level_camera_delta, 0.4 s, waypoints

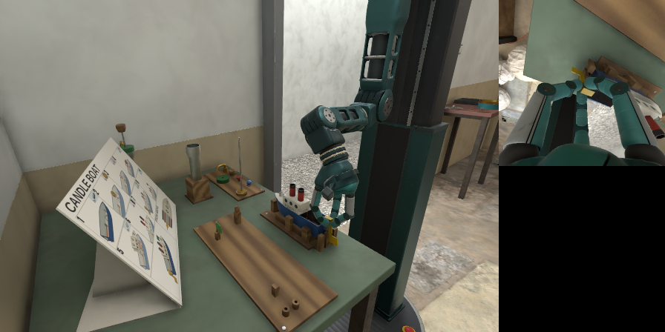R 192 373 544, -1 100 1, -52 -1 85, 7, tips 0 -8 151, 12 7 151, -12 7 152. Base. Camera 460, -1 38 93, 100 3 0

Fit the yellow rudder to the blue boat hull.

R500500500500500500507t500496500i504502499m497502500 B500500500
